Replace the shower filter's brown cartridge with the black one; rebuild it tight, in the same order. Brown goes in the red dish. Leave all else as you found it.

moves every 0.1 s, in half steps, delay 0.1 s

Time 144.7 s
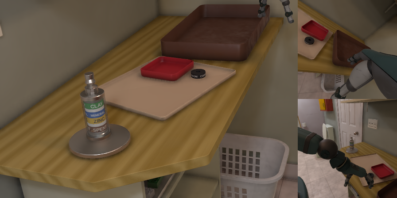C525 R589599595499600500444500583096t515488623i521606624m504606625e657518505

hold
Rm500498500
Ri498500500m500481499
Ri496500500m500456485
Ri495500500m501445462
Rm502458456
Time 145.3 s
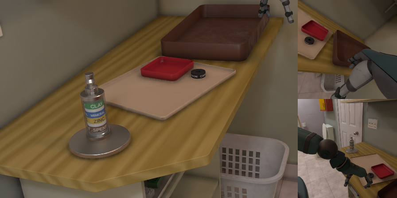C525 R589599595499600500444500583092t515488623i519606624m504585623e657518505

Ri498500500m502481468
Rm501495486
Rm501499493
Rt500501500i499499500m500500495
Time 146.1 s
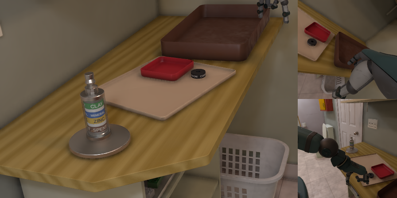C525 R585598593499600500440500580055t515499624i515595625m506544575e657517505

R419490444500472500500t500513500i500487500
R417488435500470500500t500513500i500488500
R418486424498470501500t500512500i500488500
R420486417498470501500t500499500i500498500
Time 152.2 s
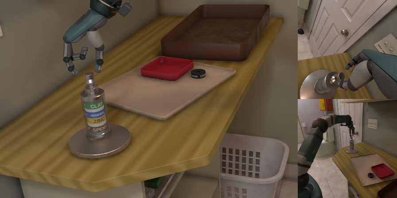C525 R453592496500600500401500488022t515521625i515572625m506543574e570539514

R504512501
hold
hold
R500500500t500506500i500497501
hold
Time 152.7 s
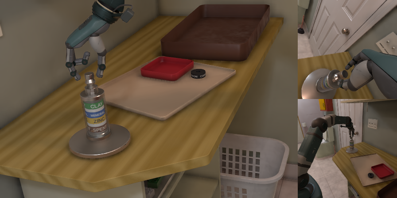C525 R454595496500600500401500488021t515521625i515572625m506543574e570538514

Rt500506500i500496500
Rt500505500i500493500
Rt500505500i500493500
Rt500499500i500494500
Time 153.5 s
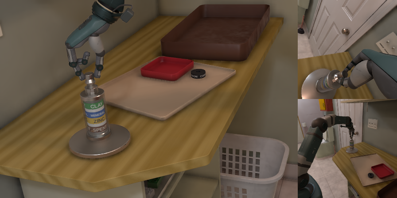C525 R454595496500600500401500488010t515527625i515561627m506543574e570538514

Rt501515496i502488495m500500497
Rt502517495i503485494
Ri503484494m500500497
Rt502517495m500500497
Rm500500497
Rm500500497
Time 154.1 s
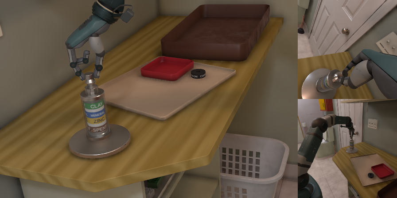C525 R454595496500600500401500488008t515529624i516560625m506544569e570538514

hold
Rt501506498i501494498m500500502
Rt500496500i500504500m500500504
Rt500495500i500505500m500500505
hold
Rt501498500i499502500m500500503
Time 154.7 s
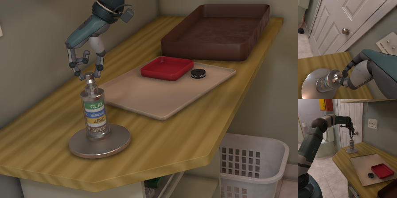C525 R454595496500600500401500488012t515526624i516563625m506544571e570538514

hold
Rt501501500i499499500m500501502
Rt501506499i500494499
Rt501513498i502487498
Rt501516497i503484496m500500501
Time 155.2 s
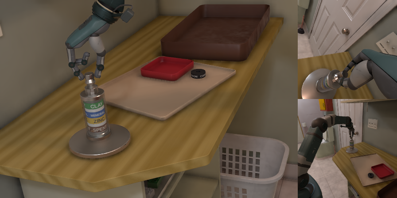C525 R454595496500600500401500488013t516526624i515563625m507544575e570538514

Rt497514497i502485496
Rt497514497i502486496
Rt497515496i503486495
Rt497515496i504485495m500500501
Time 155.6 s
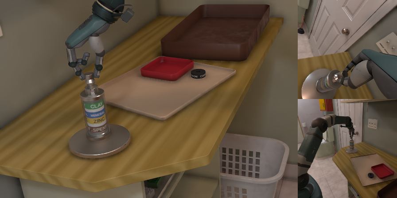C525 R454595496500600500401500488008t515529624i516560626m507544576e570538514

Rt497516496i504485495
Rt497517497i503484495
Rt499518497i502484495
Ri501484495
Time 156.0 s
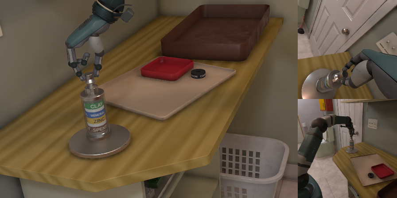C525 R454595496500600500401500488006t509531625i522559626m507544577e570538514

Rt502517497i499484495
Rt496502499i503497499
Rt495499500i504500500
hold
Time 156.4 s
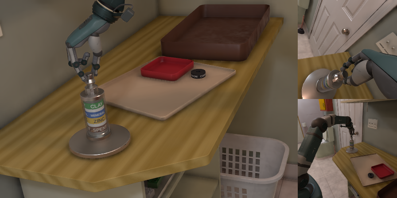C525 R454594496500600500401500488002t504534624i528557626m507544577e570538514

Rt500496500i500504500
Rt507493500i493507500
Rt513492500i488507500
Rt513494500i487505500
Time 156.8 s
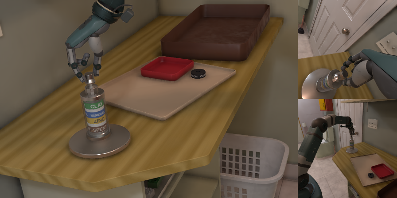C525 R454595496500600500401500488009t505529625i526562626m507544577e570538514

Rt509501499i492498499
Rt504509498i498490498
Rt502515497i502485496
Rt498515497i502485496
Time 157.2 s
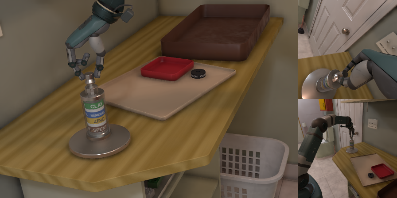C525 R454595496500600500401500488009t516528624i516561626m507544577e570538514

hold
Rt498514496i503486495
Rt498515496i504485495
Rt497516496i504485495
Rt498517497i503485495
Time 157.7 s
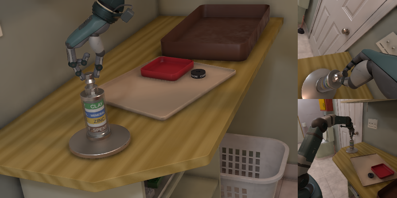C525 R454595496500600500401500488008t513529624i518560626m507544577e570538514

Rt499517497i502484495
Rt500517497i501484495
Rt502517497i500483495
Rt496503499i503496499
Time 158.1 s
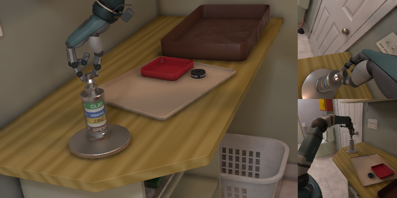C525 R454595496500600500401500488004t507532625i524558626m507544577e570538514

Rt496500500i504499499
Rt495498500i503501499
Rt498497500i501503500
Rt504494500i495506500
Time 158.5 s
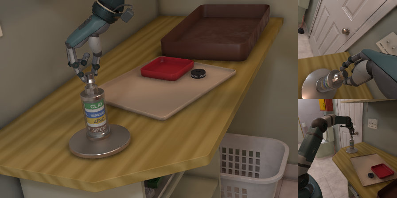C525 R454595496500600500401500488002t502533624i530557625m507544577e570538514

Rt511493500i489507500
Rt514494500i486505500
Rt511498500i490501500
Rt506506499i496494499
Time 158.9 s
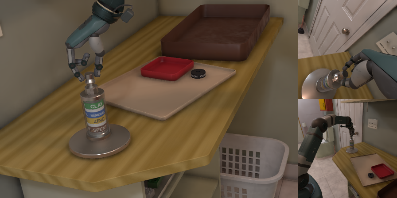C525 R454595496500600500401500488012t510527625i520564626m507544577e570538514

Rt503513497i501487497
Rt501516496i502484496
Rt498514497
Ri503486496
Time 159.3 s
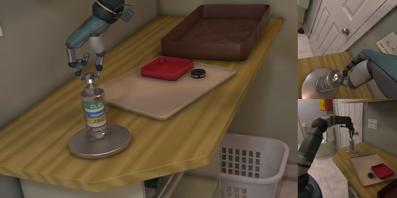C525 R454595496500600500401500488008t516529624i515560626m507544577e570538514

Rt498515496i504486495
Rt497516496i504485495
Rt498517496i504485495
Rt499517497i503484495
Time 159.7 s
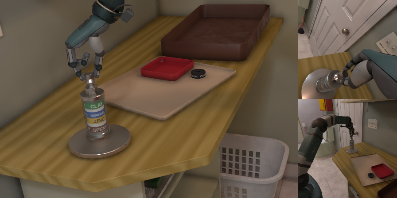C525 R454595496500600500401500488007t511530624i519560626m507544577e570538514

Rt500517497
Rt502517497i499484495
Ri497484495
Rt497501500i502498500
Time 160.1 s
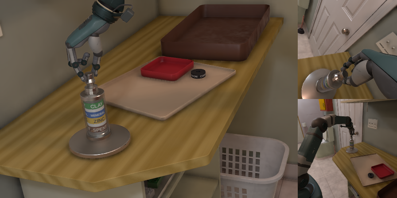C525 R454595496500600500401500488001t505534624i527557626m507544577e570538514

Rt495498500i503501499
Rt496496500i502503499
Rt501494500i498505499
Rt509492500i492507500
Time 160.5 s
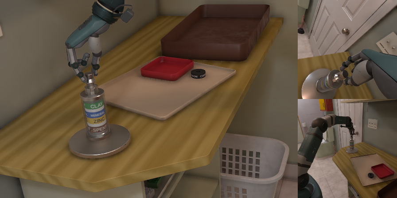C525 R454595496500600500401500488003t500533624i530558625m507544577e570538514

Rt514493500i487507500
Rt513496500i488503500
Rt508502499i493497499
Rt504510498i499489498
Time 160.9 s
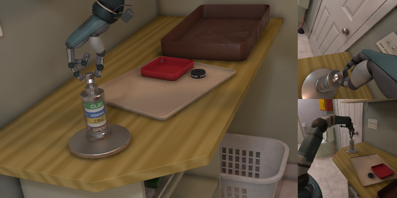C525 R454595496500600500401500488013t515526624i516564625m507544577e570538514

Rt502515497i502484497
Rt498514497i502485497
Rt498514497i503486496
Rt497514496i503486495
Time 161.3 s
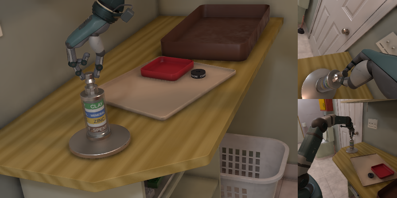C525 R454595496500600500401500488008t515529624i515560626m507544577e570538514

Rt498515496i504485494
Rt498516497i504485495
Rt498517497
Rt499518497i502484495
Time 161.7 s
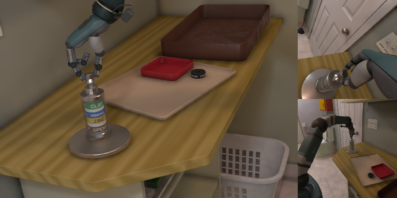C525 R454595496500600500401500488007t510530624i521560626m507544577e570538514

hold
Rt503517497i499484495
Rt497502500i503497500
Rt495500500i504499500
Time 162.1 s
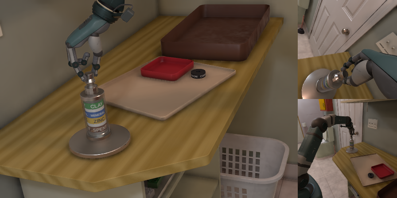C525 R454594496500600500401500488002t505534625i526557626m507544577e570538514

Rt495498499i504501499
Rt499496500i500503499
Rt506493500i494506500
Rt512492500i488507500
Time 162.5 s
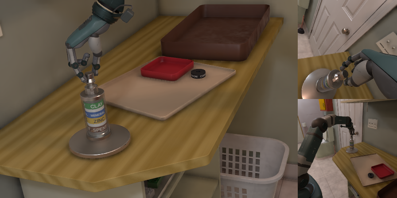C525 R454595496500600500401500488005t501531624i529558625m507544577e570538514

Rt514494500i487505500
Rt510499499i491500499
Rt505508498i497492498
Rt502515497i501486497
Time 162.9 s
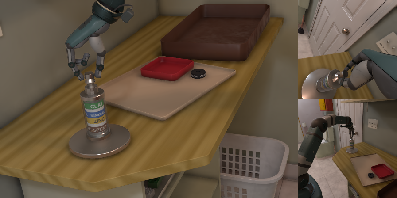C525 R454595496500600500401500488013t515526624i516563625m507544577e570538514

Rt501516497i502485497
Rt498514497i502486496
Ri503486496
Rt498515496i504485495
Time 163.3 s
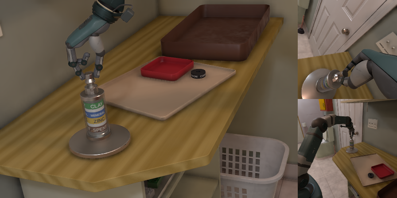C525 R454595496500600500401500488008t515529624i515560626m507544577e570538514

Rt497516496
Ri504485495
Rt499517497i503484495
Rt500517497i502484495
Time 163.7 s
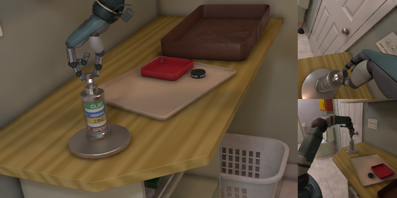C525 R454595496500600500401500488006t510531624i521560626m507544577e570538514

Rt502517498i499484495
Rt503516497i497484494
Rt496501500i503498500
Rt495498500i505501500
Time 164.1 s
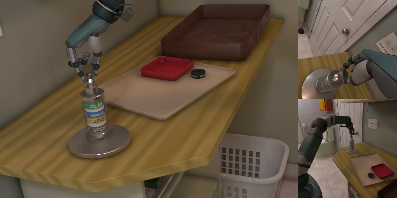C525 R454594496500600500401500488001t504535625i527556626m507544577e570538514

Rt497497500i503502500
Rt503494500i497505499
Rt510492500i490507500
Rt514493500i486507500
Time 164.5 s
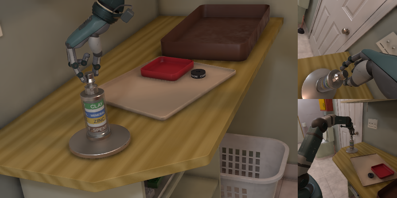C525 R454595496500600500401500488006t503530625i528559626m507544577e570538514

Rt512497500i489503500
Rt507504499i495495499
Rt503512497i500488497
Rt501516496i502484496
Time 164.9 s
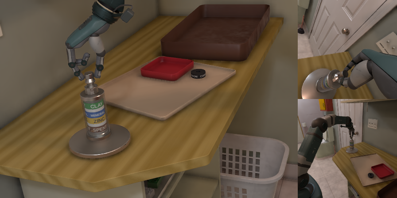C525 R454595496500600500401500488011t516527624i516562626m507544577e570538514

Rt498514497
Rt497514497i502486496
Rt497515496i503486495
Rt497515496i503485495
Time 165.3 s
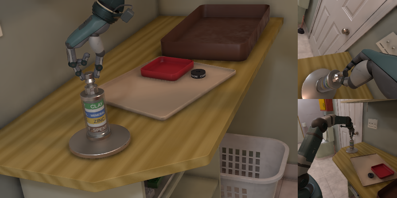C525 R454595496500600500401500488008t515529625i516560626m507544577e570538514

Rt498516496i504485495
Rt498517497i503484495
Rt499518497i502484495
Ri500484495
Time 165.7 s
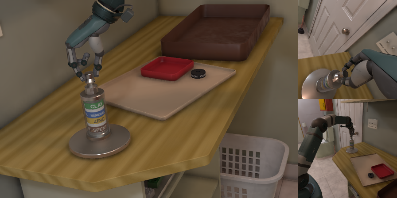C525 R454595496500600500401500488005t509531625i523559626m507544577e570538514

Rt503517497i498484495
Rt497502500i502498500
Rt495498500i503501499
Ri503502499
